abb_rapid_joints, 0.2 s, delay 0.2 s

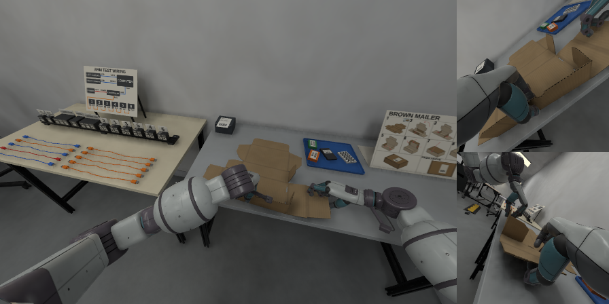R joints 43 48 -26 90 117 -57 -77, 676 -246 34, 16 51 -84, 27 80 54, 22, tips 24 29 133, 25 87 135, 8 54 93. L joints 53 30 -50 121 15 -89 49, 617 29 46, 0 1 -100, -99 14 1, 0, tips 22 -41 152, 29 -58 153, 7 -58 151. Torso joints 467. Base. Camera 203 19 655, 73 18 -66, 24 -97 0
T_ROB_R: MoveAbsJ [43.1,48.5,-25.8,90.1,117.1,-57.0,-77.0], vmax, fine, tool0;
T_ROB_R: g_MoveTo 21.9;
T_ROB_R: Set_thumb [24.2,28.6,133.3];
T_ROB_R: Set_index [25.3,87.5,135.4];
T_ROB_R: Set_middle [8.2,54.3,92.8];
T_ROB_L: MoveAbsJ [53.4,30.0,-49.8,121.0,15.4,-88.9,49.1], vmax, fine, tool0;
T_ROB_L: g_MoveTo 0.0;
T_ROB_L: Set_thumb [21.6,-41.0,152.0];
T_ROB_L: Set_index [28.6,-58.4,153.3];
T_ROB_L: Set_middle [6.7,-58.1,150.9];
Set_torso [467.5];
Set_base [0.0,0.0,0.0];

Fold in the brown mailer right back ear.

T_ROB_R: MoveAbsJ [54.7,51.3,-35.1,98.4,102.8,-56.3,-55.4], vmax, fine, tool0;
T_ROB_R: g_MoveTo 20.8;
T_ROB_R: Set_thumb [24.1,29.8,133.2];
T_ROB_R: Set_middle [8.2,54.0,92.7];
T_ROB_L: MoveAbsJ [53.1,30.0,-50.0,120.5,15.1,-88.2,49.1], vmax, fine, tool0;
T_ROB_L: Set_thumb [25.5,-69.8,140.4];
T_ROB_L: Set_index [28.7,-40.7,144.6];
T_ROB_L: Set_middle [6.9,-53.0,148.1];
Set_base [-0.1,-0.1,0.0];
